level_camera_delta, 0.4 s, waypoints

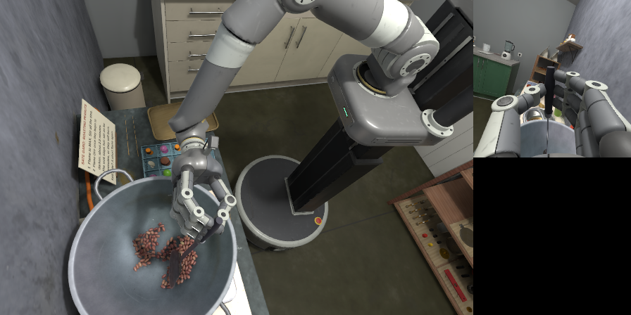R 34 513 136, 21 -16 -96, -94 -30 -16, 9, tips 0 -22 175, 30 11 178, 0 11 178, -30 11 177. Base. Camera 950, 16 86 49, 98 -18 0

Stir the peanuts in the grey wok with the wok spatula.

R522462503509498488491t500529486i500485493m500482491r500487494
